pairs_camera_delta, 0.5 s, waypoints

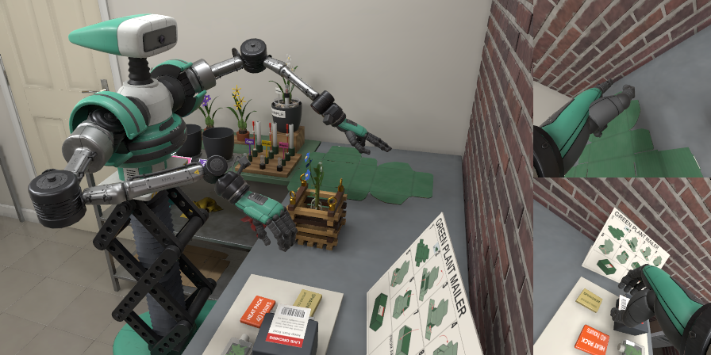R 26 148 1028, 23 90 36, 88 -4 -47, 41, tips 15 19 124, 21 75 125, 4 75 125, -12 76 122, -27 78 109. L 309 -72 1494, 13 89 44, -98 5 19, 53, tips 61 -81 84, 27 -144 96, 4 -154 102, -9 -35 65, -16 -31 75. Base. Camera 1650, -4 -89 -45

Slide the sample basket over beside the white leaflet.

R: position x=+0 y=+0 z=+0 rotation rx=+0.0 ry=+0.0 rz=-0.1 grip=+1 thumb thumb_x=+0 thumb_y=+0 thumb_z=+0 index index_x=+0 index_y=+0 index_z=+0 middle middle_x=+0 middle_y=+0 middle_z=+0 ring ring_x=+0 ring_y=+0 ring_z=+0 little little_x=+0 little_y=+0 little_z=+0 | L: position x=+0 y=+0 z=-1 rotation rx=+0.1 ry=+0.0 rz=+0.0 grip=+1 thumb thumb_x=+0 thumb_y=+0 thumb_z=+0 index index_x=+0 index_y=-1 index_z=-2 middle middle_x=+0 middle_y=+0 middle_z=+0 ring ring_x=+0 ring_y=+2 ring_z=+2 little little_x=+2 little_y=-1 little_z=-4 | base forward=-13 left=-15 turn_left=+13.2
